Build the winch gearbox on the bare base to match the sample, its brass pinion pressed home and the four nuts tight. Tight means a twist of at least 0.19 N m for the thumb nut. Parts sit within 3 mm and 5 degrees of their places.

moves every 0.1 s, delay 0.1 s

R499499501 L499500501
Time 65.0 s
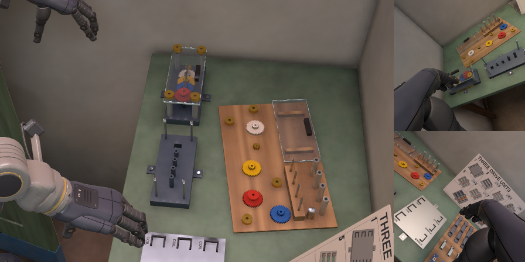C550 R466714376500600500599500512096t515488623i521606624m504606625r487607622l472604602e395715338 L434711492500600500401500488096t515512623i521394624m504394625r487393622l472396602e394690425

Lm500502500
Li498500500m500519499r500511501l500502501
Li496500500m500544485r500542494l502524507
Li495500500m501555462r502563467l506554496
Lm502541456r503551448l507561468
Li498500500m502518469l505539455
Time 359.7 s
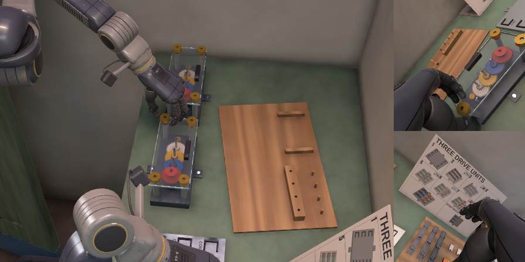C550 R503713349500600500600500491096t515488623i521606624m504606625r487607622l472604602e448720308 L486763481500600500408500540028t515475625i523432625m506432625r490461565l479461559e406691543

L505500487r500499501
L509500501
L511499518t501495499
L504499524t498492499
L496500521t495489498
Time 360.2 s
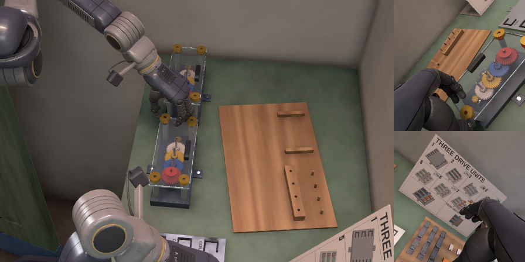C550 R502713349500600500600500491096t515488623i521606624m504606625r487607622l472604602e448720309 L489763483499600500408499540034t518481625i523432625m506432625r490460566l479461560e410692544

L487500510t498494499e479498499
L482499498t499500500e486494497
L482499485t500502500
L485500475
L493500475t501501500i501508499
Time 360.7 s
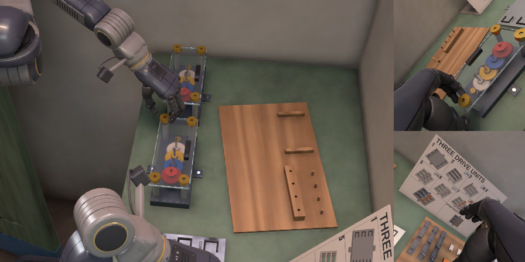C550 R503714349500600500600500491096t515488623i521606624m504606625r487607622l472604602e448720308 L483763481500600500408500540030t514474624i524429626m505427626r490460566l479461560e403691543

L501500479m501505499
L510499490i500501500m501506498
L516500502m500502499
L516500515m500500501e503498500
L512500523m500499501
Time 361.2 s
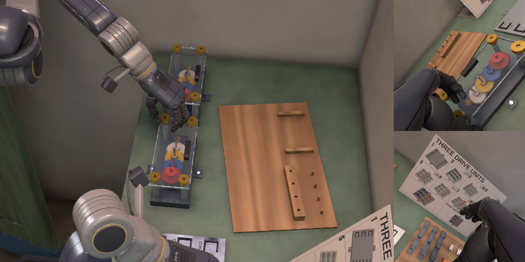C550 R503713349500600500600500491096t515488623i521606624m504606625r487607622l472604602e448720308 L488763477499600500409499540027t517475624i524433625m506433625r490460566l479461560e411692544

L504499526t494498500
L497499522t491493499
L488500510t495494499
L482500498t500499500
L482499485e496494498
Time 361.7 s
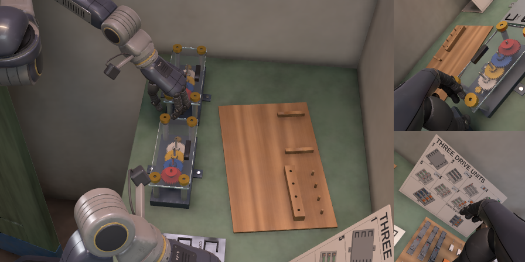C550 R503714349500600500600500491096t515488623i521606624m504606625r487607622l472604602e448720309 L486763486500600500408500540027t514473624i523430626m507432626r490460566l479461560e401692543

L484499475e509493499
L492500474i500507499e520497501
L501500479i500505499
L511500490i500501500m500505498
L517500501m500501499
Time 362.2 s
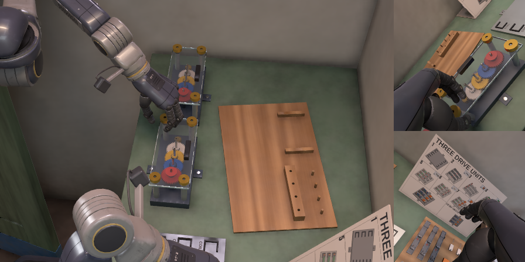C550 R502713349500600500600500491096t515488623i521606624m504606625r487607622l472604602e448720308 L484763476500600500408500540027t515474625i524433625m507432626r490460566l479461560e408691543

L516500514i500499500
L511500524
L504499526e484500500
L497499522t491493498e481498499
L488500510t495494498
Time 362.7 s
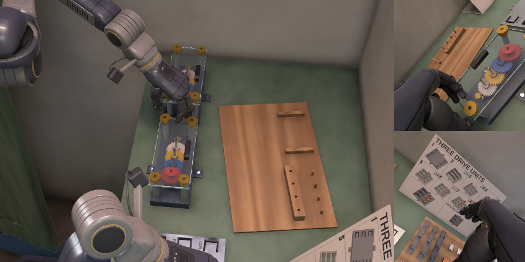C550 R502713349500600500600500491096t515488623i521606624m504606625r487607622l472604602e448720308 L489763485500600500408500540029t516477625i524432625m506432625r490460566l479461560e408692543

L482500499t499498500
L481499485t501501500
L484499474t501501501
L492500474i500508499
L501500479m500505499e526499501
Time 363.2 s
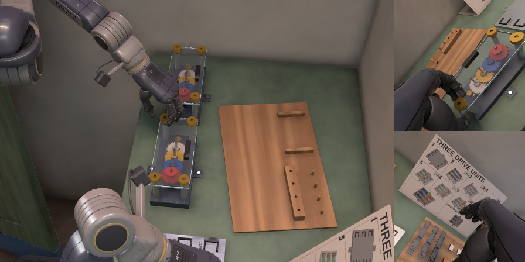C550 R503714349500600500600500491096t515488623i521606624m504606625r487607622l472604602e448720308 L483763480500600500408500540030t515474624i524431625m506427626r490460566l479461560e403691543

L511499490i500501500m500505499e524498501
L517500501m500501500
L516500514
L512500524i500499500
L504499526t495497499
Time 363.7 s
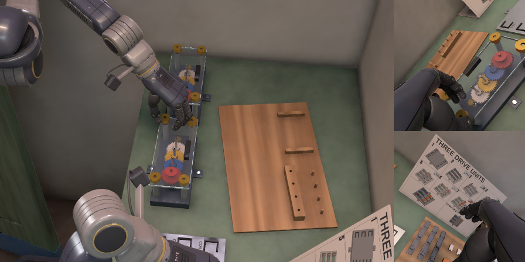C550 R503713349500600500600500491096t515488623i521606624m504606625r487607622l472604602e448720308 L489763479499600500409499540031t523478625i524433625m506432625r490460566l479461560e411691543

L496499522t491492498
L487500510e481500498
L482500498t499499500e485496498
L482499485t501501500e496494498
L485499475e509495500
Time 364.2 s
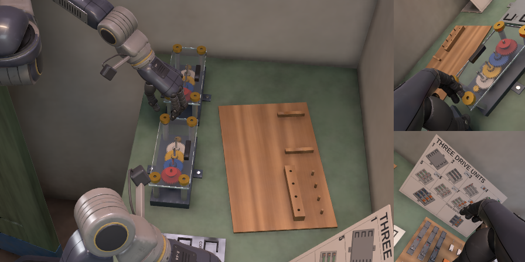C550 R503714349500600500600500491096t515488623i521606624m504606625r487607622l472604602e448720308 L484763484500600500408500540030t514474624i523425626m506432625r490460566l479461560e401691543

L493500474i500508499e521499501
L501500478i500506499e526501502
L510500490i500501500m500505499e523502501
L516499502m500501500
L516500514
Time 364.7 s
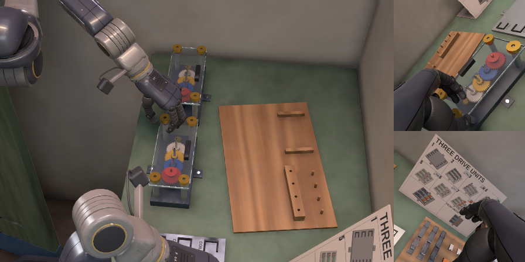C550 R502713349500600500600500491096t515488623i521606624m504606625r487607622l472604602e448720308 L486763476500600500408500540026t515474624i524433625m506433625r490460566l479461560e410690543

L512500523
L504499526t495497500
L496500522t491493500
L488501510t495494499e481498499
L482500498t499499500e485495498
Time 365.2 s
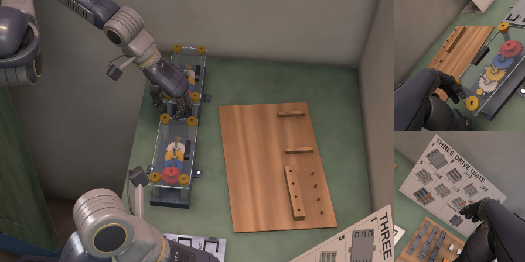C550 R503713349500600500600500491096t515488623i521606624m504606625r487607622l472604602e448720309 L487764487500600500408500540026t514474624i524433625m506433625r490460566l479461560e403691543

L482499485e497495498
L484499474t501501500e509496500
L492500474i500507499e520498501
L500500479i500505499
L503499489i500501500m500505498
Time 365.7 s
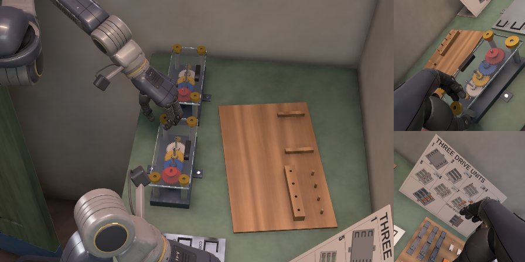C550 R503714349500600500600500491096t515488623i521606624m504606625r487607622l472604602e448720308 L483764478500600500408500540028t514474624i524432625m506430626r490460566l479461560e405690543

Lm500501499
Li500499500
Lm500499501
hold
hold
L507500501
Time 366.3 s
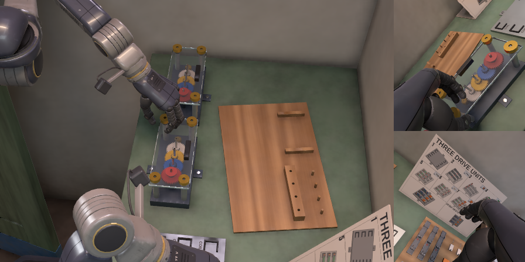C550 R503713349500600500600500491096t515488623i521606624m504606625r487607622l472604602e448720308 L484763476500600500408500540027t514474624i524432625m506432626r490460566l479461560e409690543

L515500505
L515500514
L511499523
L504499526
L497500522t491493499e480501500
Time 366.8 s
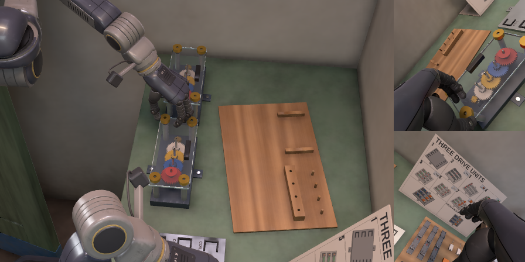C550 R502713349500600500600500491096t515488623i521606624m504606625r487607622l472604602e448720308 L489763482499600500408499540034t520481625i524432625m506432626r490460566l479461560e410691543

L488501510t496494499e481499499
L482500498t499498500e485497498
L481499485t501500500e495495498
L484499475e507502501
L493499474i500508499e518506504
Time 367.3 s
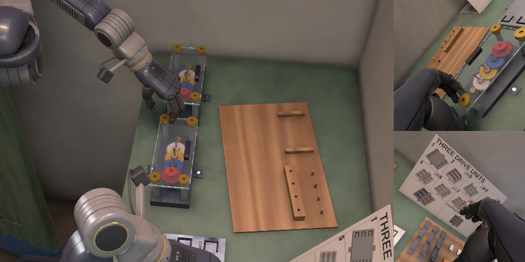C550 R503714349500600500600500491096t515488623i521606624m504606625r487607622l472604602e448720309 L484764483500600500408500540031t514474624i524426626m506429626r490460566l479461560e402690543

L501500479m501506498
L511500490i500501500m500506498
L517500501m500501499
L516500514
L511499524
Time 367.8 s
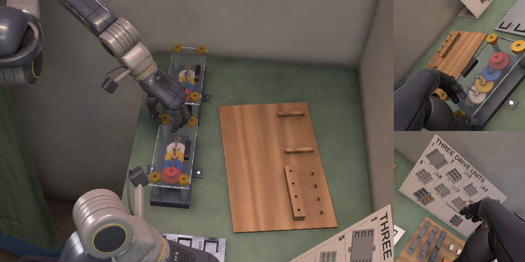C550 R503713349500600500600500491096t515488623i521606624m504606625r487607622l472604602e448720308 L488764477499600500409499540028t517476624i524433625m506433625r490460566l479461560e412693544

L504499527m500499501
L497500523t490493499e480500499
L488501510t495494499e482498498
L482499498t499499500e484497498
L481498485t501500500e495495498
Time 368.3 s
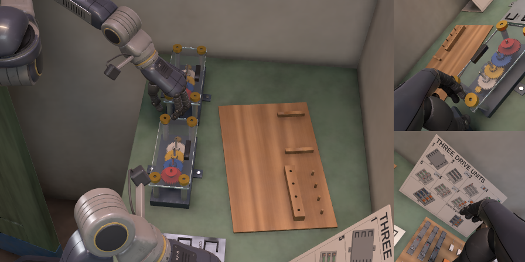C550 R503713350500600500600500491096t515488623i521606624m504606625r487607622l472604602e448720309 L486764486500600500408500540026t514473624i524432625m506432626r490460566l479461560e403693543

L484499474
L492500474t501501500i500508499
L501500479m501506498
L511500490i500501500m500506498
L517500502i500499500m500501499
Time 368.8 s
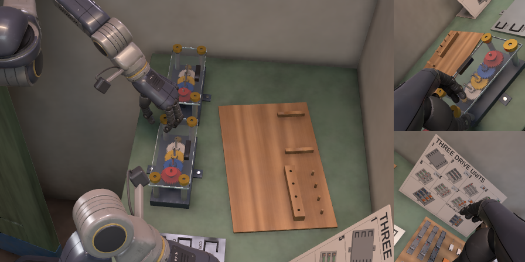C550 R502713349500600500600500491096t515488623i521606624m504606625r487607622l472604602e448720308 L484764476500600500409500540027t515474624i524433625m507432625r490460566l479461560e408692544

L516500515
L512499523e492499500
L504499526t494497500m500500501e485499499
L496500522t491492499e480499499
L487500510t496494499
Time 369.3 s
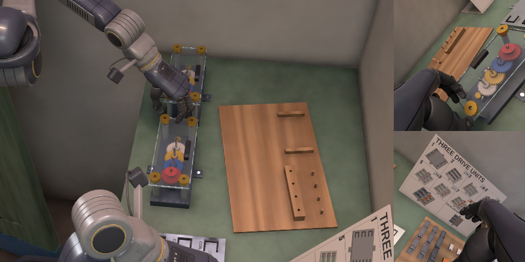C550 R502713349500600500600500491096t515488623i521606624m504606625r487607622l472604602e448720308 L489764485500600500408500540029t516477625i524432625m506432625r490460566l479461560e408693544

L482499499t500499500
L482499485
L485500474
L492500474i501508499
L501500479i500505499m501505498
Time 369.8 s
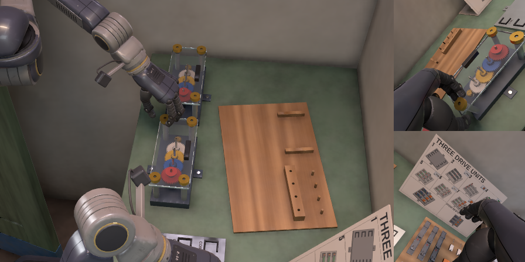C550 R503714349500600500600500491096t515488623i521606624m504606625r487607622l472604602e448720308 L483764480500600500408500540030t515474625i524431626m506427627r490460566l479461560e403692543

L511499490i500501500m500505498
L516500501m500501499e518499500
L516500514
L512500524
L504499526
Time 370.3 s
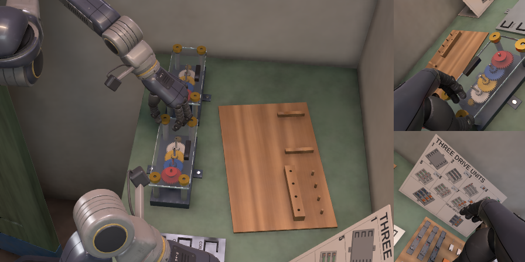C550 R503713349500600500600500491096t515488623i521606624m504606625r487607622l472604602e448720308 L489764479499600499409499540031t523478625i524433625m506433625r490460566l479461560e411692544

L496499522t491493499
L488500510t496495499
L482500498t499499500e484496498
L482499485t501500500e496494498
L484500475e509496500
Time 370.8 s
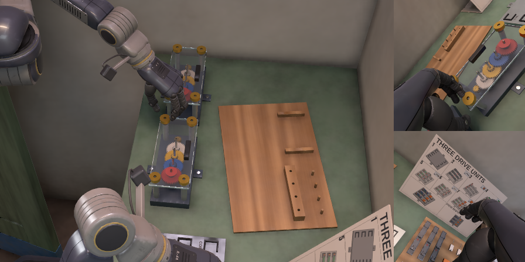C550 R503714349500600500600500491096t515488623i521606624m504606625r487607622l472604602e448720309 L485764486500600500408500540029t514474625i523427626m506433625r490460566l479461560e401692543

L492500474i500508499e521500501
L501500479i500505499e526501502
L511499490i500501500m500505499
L516500501i500499500m500501500
L516500514
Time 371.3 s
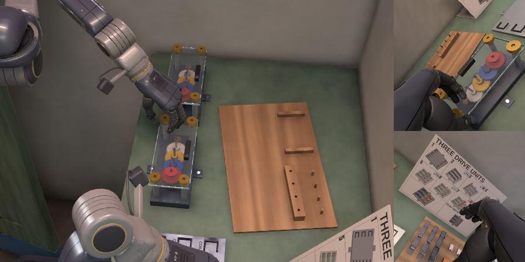C550 R502713349500600500600500491096t515488623i521606624m504606625r487607622l472604602e448720308 L486764476500600500408500540026t515474625i524433625m506433625r490460566l479461560e410692544

L512500524
L504499526t494497499
L496499522
L488500510t495494499e480499499
L482500498t499499500e484495498
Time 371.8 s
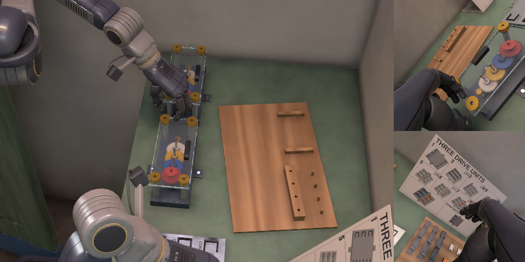C550 R503713349500600500600500491096t515488623i521606624m504606625r487607622l472604602e448720308 L487764487500600500408500540027t514474624i524432625m506433625r490460566l479461560e403693543

L482499485t501500500e495494499
L485499477e509496499
L497500485i500508499e514499501
L508501497i500506499e516500501
L508500502i500501500m500505499e510501501
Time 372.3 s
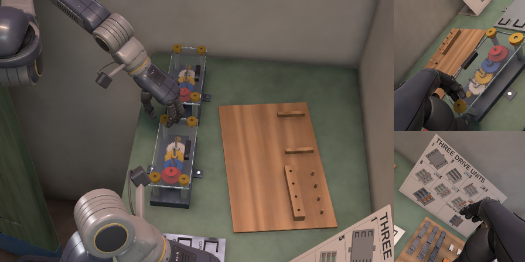C550 R503713349500600500600500491096t515488623i521606624m504606625r487607622l472604602e448720308 L485764481500600500408500540027t515474624i524433625m506431625r490460566l479461560e406691543

Lm500502500
L500500500m500500501
Li500499500m500499500
hold
L499499500
L501499495
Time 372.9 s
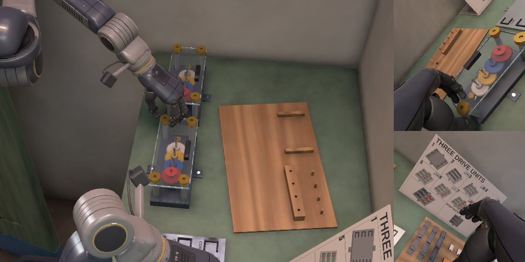C550 R503713349500600500600500491096t515488623i521606624m504606625r487607622l472604602e448720309 L486764481500600500409500540027t515474624i524432625m506432625r490460566l479461560e406691543

L504499487
L508499492
L511499510
L508499522e490500500
L500500523t495491499e482499500
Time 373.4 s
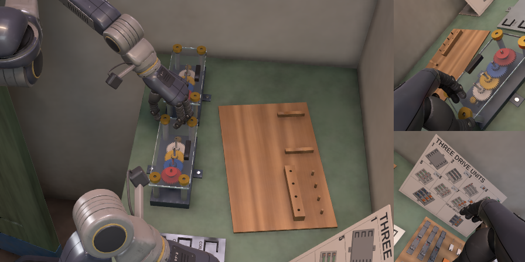C550 R502713349500600500600500491096t515488623i521606624m504606625r487607622l472604602e448720309 L489764481499600500408499540034t519482625i524432625m506432625r490460566l479461560e410692544

L491500515t496490499
L484500505t499497500
L482499492t500501500
L483499479
L490499479i500506499
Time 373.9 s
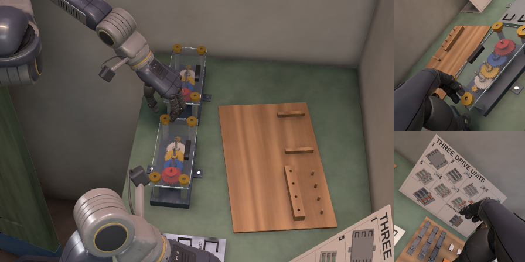C550 R503713349500600500600500491096t515488623i521606624m504606625r487607622l472604602e448720308 L484764484500600500408500540029t514473624i524426626m506432625r490460566l479461560e401692543

L504500492i500508499e515497501
L510500501i500503500m501506499
Li500499500
Li500499500m500501500
Li500499500
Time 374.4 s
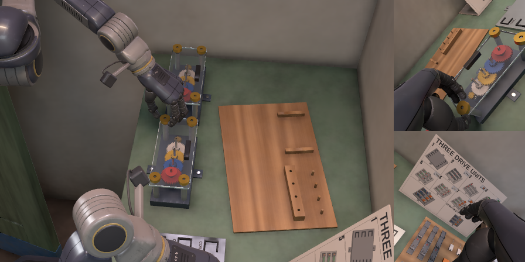C550 R503713349500600500600500491096t515488623i521606624m504606625r487607622l472604602e448720308 L486764481500600500408500540026t514474624i524433625m507433625r490460566l479461560e406691543

hold
Lt501495500i500505500m500505500
hold
Li500505500m500505500
Lt500501500i500505500m500501500
Li500505500
Lt500498499i500501499m500502499
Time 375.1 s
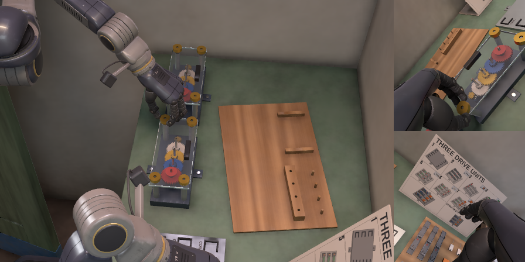C550 R503713349500600500600500491096t515488623i521606624m504606625r487607622l472604602e448720308 L486764481500600500408500540019t515472625i524438626m507437626r490460566l479461560e406691543

Lt502484496i499506498m499508497r500500499l500499499
Lt503473491i498510496m499512495r500500497l501500497
L499499500500507500500t503473491i498512496m499512495
L500499500500519500500t502474490i498512495m500513494r500500497l501500497
L500499500500527500500t502474490i497513495m500514494r500500497l501500497e498532506
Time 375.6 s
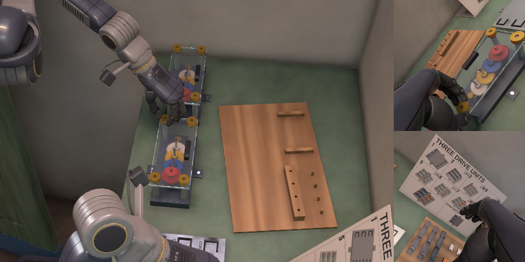C550 R502713349500600500600500491096t515488623i521606624m504606625r487607622l472604602e448720308 L486764481499600500412499548015t516469624i524440625m506438625r490460563l479461557e406691543

L500499500500533500500t502471488i497514495m499515494
L500499500499537500500t502467485i497516494m499516492r500500497l500500498
L500499500499540500500t502465484i497517493m499517492l500500498
L500499500500541499500r500499497
L500499499500542499500t501466484l500499498e536514497
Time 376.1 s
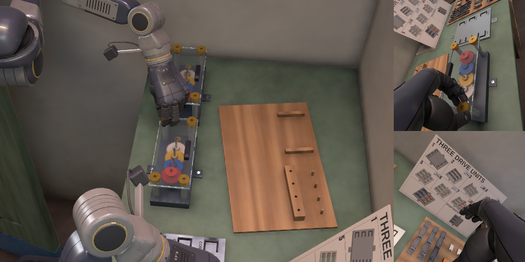C550 R503713349500600500600500491096t515488623i521606624m504606625r487607622l472604602e448720309 L486764481499600500461500592015t517469624i524440625m506439625r490460559l479461553e411709545

L500499499500542500500
L500499499500542500500e543504492
L500499499500542500500t498466484i498518493r499499499l500499499
L499499499501543500500e544492487
L499499499501543500500e541487486
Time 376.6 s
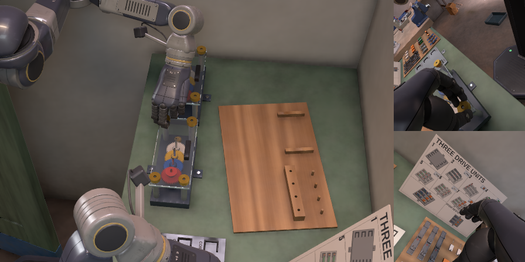C550 R503713349500600500600500491096t515488623i521606624m504606625r487607622l472604602e448720308 L486764481500600499546501589014t522468624i525439625m505441625r490459557l478459551e435713541

L499499500501542500500t493467484i496519492m500514493r500498499l500499500
L498499499501542500500t489468485e537487482
L498499499501543500500e536466478
L498499500501543500500t488470486m501512493e534455474
L497499501501531500500t495485495i499511497m501505497e523467479
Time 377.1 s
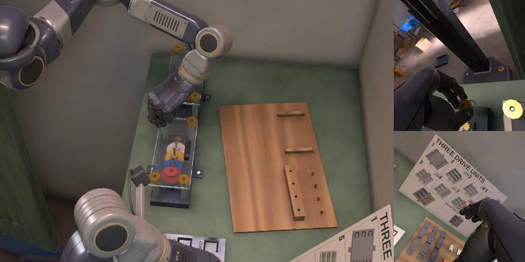C550 R503714349500600500600500491096t515488623i521606624m504606625r487607622l472604602e448720308 L487764481500600499593500537011t525466623i524437626m505444624r490457556l478458551e451705533

L497498502501514500500t501500500i501502500m500498501
L497498503501505500500t500502500i501500500m499496501
Lt499503500i500499499m499493501
Lt498503500i499497499m500492501
Lt495507500i499494499m500489500r500502502l500501502
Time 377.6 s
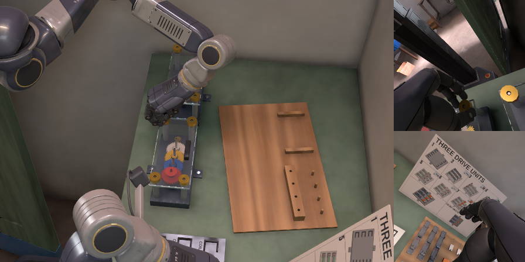C550 R502713349500600500600500491096t515488623i521606624m504606625r487607622l472604602e448720308 L486764481500600499599501516018t527470623i525435625m504439625r490457556l478458551e456696528

Lt492506501i499495500m501491500r500501503l501502503
Lt491505501r500502506l501502506
L500500500t493502501m502498501r500501504
Lt496501500
Lt497500500r500500502l500500502
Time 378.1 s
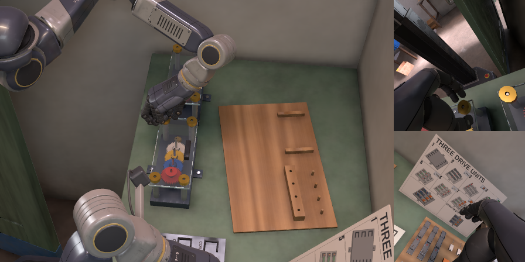C550 R503713349500600500600500491096t515488623i521606624m504606625r487607622l472604602e448720308 L486764481500600500599500517031t517476624i524430625m506430625r490459562l479461557e456696528

L499500500r500500502l500500502
Lr500500502
Lr500500502
L499498500r500500502
L499490500
L500480499500498500500t500505500i500495500m500495500
